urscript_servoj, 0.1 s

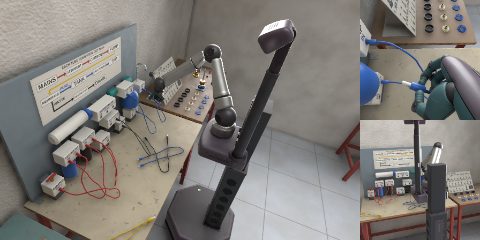R joints 42 44 44 103 100 -54 -10, 576 -164 261, 54 7 -84, -33 -90 -29, 1, tips 17 35 105, 19 57 107, 6 45 62, -10 43 56, -22 41 51. Torso joints 778. Base. Camera 44 1063 1161, 19 -76 -62, -93 -35 14
servoj([0.7415, 0.7604, 0.7688, 1.8014, 1.7387, -0.9397, -0.1702])
rq_move(253)
set_thumb([0.017, 0.035, 0.105])
set_index([0.019, 0.057, 0.107])
set_middle([0.006, 0.045, 0.062])
set_ring([-0.010, 0.043, 0.056])
set_little([-0.022, 0.041, 0.051])
set_torso([0.778])
set_base([0.000, 0.000, 0.0000])

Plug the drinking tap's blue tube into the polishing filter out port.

servoj([0.7553, 0.8469, 0.8428, 1.6209, 1.7624, -0.8447, -0.5433])
rq_move(255)
set_thumb([0.022, 0.059, 0.090])
set_index([0.024, 0.034, 0.090])
set_middle([0.006, 0.045, 0.063])
set_ring([-0.010, 0.042, 0.056])
set_little([-0.021, 0.041, 0.052])
set_base([0.000, 0.000, 0.0002])
